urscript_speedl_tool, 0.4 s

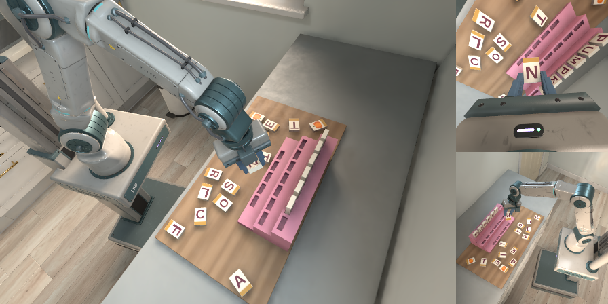R 5 509 299, 23 97 3, 92 -22 32, 35. Base. Camera 718, -9 83 55, 99 11 0

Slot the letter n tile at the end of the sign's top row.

speedl(in_tool([-0.202, 0.023, -0.050, -0.19, -1.05, -0.95]), a=5)
rq_move(195)
set_base([0.000, 0.000, 0.000])
